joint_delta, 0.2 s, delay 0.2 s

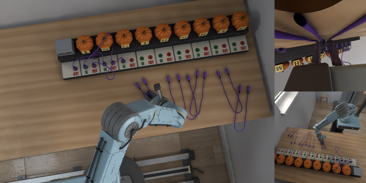R joints 26 57 -36 109 69 88 3, 493 -310 18, 65 36 -67, -47 88 2, 20. Torso joints 531. Base. Camera 332 -216 1200, 15 -3 -99, -17 -99 0

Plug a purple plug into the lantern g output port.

R498498498499503499507500 B500500500
